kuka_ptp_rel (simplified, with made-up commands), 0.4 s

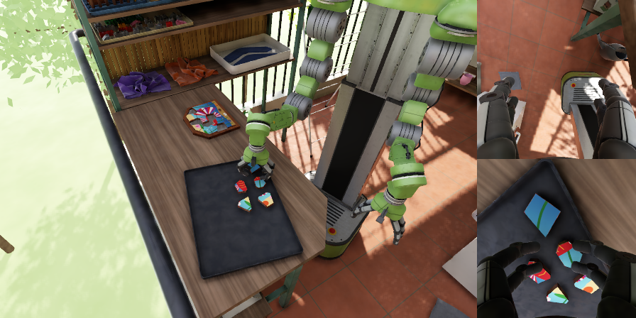R joints -5 2 30 81 117 150 7, 502 -161 36, 0 -1 -100, -44 90 -1, 44, tips 18 -30 131, 18 30 131, -18 30 131, -18 -30 131. L joints 16 -26 53 86 60 -148 134, 396 291 39, 0 0 -100, 0 -100 0, 126, tips 18 74 147, 18 -74 147, -18 -74 147, -18 74 147. Torso joints 684. Base. Camera 1077 291 872, -51 -48 -72, -68 73 -1

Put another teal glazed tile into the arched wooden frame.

R: PTP_REL {A1 -2.76, A2 2.30, A3 -2.40, A4 -1.21, A5 3.02, A6 -3.36, A7 0.45}
R: GRIP(44.2)
